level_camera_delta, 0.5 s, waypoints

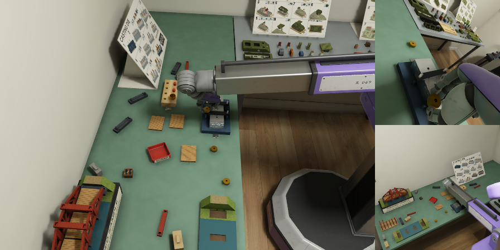R 99 895 884, 0 100 0, 86 0 51, 21, tips 14 28 122, 24 65 123, 6 64 122, -8 29 65, -17 31 56. Base. Camera 975, 1 75 66, 100 -2 0

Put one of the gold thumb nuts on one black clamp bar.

R500500498500377500508t500496500i500504500m500505500r500501505l500500505 B500500500
